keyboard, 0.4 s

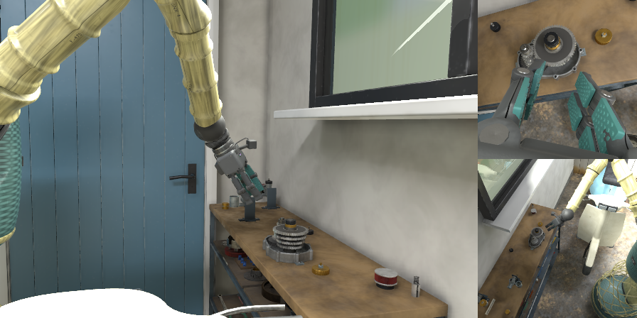R 45 197 1089, 54 82 20, -14 32 -94, 42. Base. Camera 401, 0 9 100, 100 -2 0

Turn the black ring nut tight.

esc
